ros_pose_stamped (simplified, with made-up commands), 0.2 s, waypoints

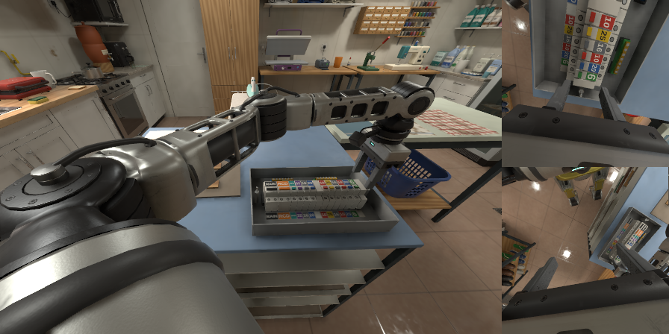R 279 -42 443, 0 0 -100, 0 100 0, 110. L 568 112 106, 1 0 -100, 64 77 1, 54. Base. Head 48 39. Camera 97 63 423, 52 58 -63, 74 -67 0
right_pose: {position: {x: 0.2790, y: -0.0424, z: 0.4428}, orientation: {x: 0.001, y: -1.000, z: -0.001, w: 0.000}}
right_gripper: {position: 0.1100}
left_pose: {position: {x: 0.5675, y: 0.1120, z: 0.1063}, orientation: {x: 0.341, y: 0.940, z: 0.002, w: 0.004}}
left_gripper: {position: 0.0541}
base: {forward: 0.0000, left: 0.0000, turn_left: 0.000}
head: {pan: 0.840, tilt: 0.682}

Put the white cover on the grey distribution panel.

right_pose: {position: {x: 0.2788, y: -0.0418, z: 0.4429}, orientation: {x: 0.000, y: -1.000, z: -0.001, w: 0.000}}
left_pose: {position: {x: 0.5473, y: 0.1573, z: 0.1183}, orientation: {x: 0.340, y: 0.940, z: 0.002, w: -0.002}}
base: {forward: -0.0001, left: 0.0000, turn_left: 0.000}
head: {pan: 0.839, tilt: 0.680}
